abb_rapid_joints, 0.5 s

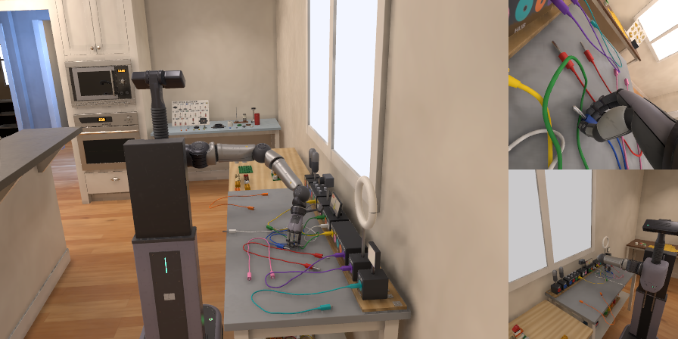R joints 113 86 -85 71 40 -50 75, -247 -549 813, 5 1 -100, -89 46 -4, 16, tips 16 27 104, 17 56 105, 4 56 105, -10 57 102. Torso joints 749. Base. Camera -1713 -326 1582, 96 -4 -29, -5 -100 -4
MoveAbsJ [113.2,85.8,-85.1,70.7,40.0,-49.6,74.8], vmax, fine, tool0;
g_MoveTo 16.1;
Set_thumb [15.6,27.3,103.8];
Set_index [17.3,55.8,105.0];
Set_middle [3.8,56.2,104.9];
Set_ring [-10.5,57.0,102.1];
Set_torso [748.8];
Set_base [0.0,0.0,0.0];

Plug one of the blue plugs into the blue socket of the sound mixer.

MoveAbsJ [115.8,78.5,-83.9,88.1,50.3,-29.6,69.3], vmax, fine, tool0;
g_MoveTo 24.2;
Set_thumb [12.0,20.3,104.7];
Set_ring [-10.5,56.8,102.1];
